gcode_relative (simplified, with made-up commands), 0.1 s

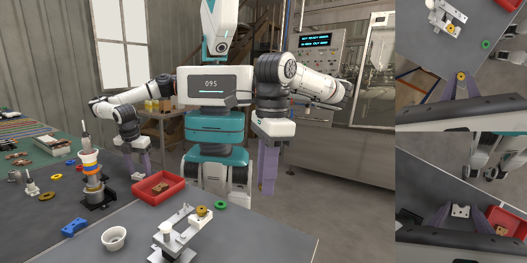R 343 -245 15, -21 2 -98, 9 100 0, 65. L 556 206 149, 0 0 -100, -96 -27 0, 25. Base. Camera 1008 165 405, -93 -24 -28, -25 97 -1

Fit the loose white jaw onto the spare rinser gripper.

T1 G91 G1 X0.0 Y0.0 Z0.0 A0.0 B0.0 C0.0 S41.1
T2 G91 G1 X0.0 Y0.0 Z0.0 A0.0 B0.0 C0.0 S0.4
